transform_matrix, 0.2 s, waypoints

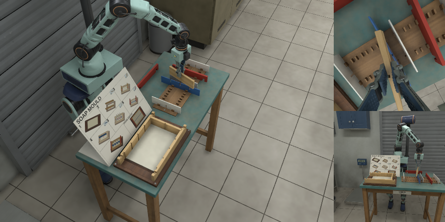R 406 304 147, -1 1 -100, 12 99 1, 11. Base. Camera 1171 -824 1395, -40 52 -76, 80 60 -1
matrix: -0.993 0.120 -0.009 0.406 0.120 0.993 0.007 0.304 0.010 0.006 -1.000 0.147; gripper: 0.011
base: 0.000 0.000 0.000

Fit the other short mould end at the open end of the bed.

matrix: -0.924 0.381 -0.011 0.423 0.381 0.925 0.002 0.248 0.011 -0.002 -1.000 0.148; gripper: 0.000
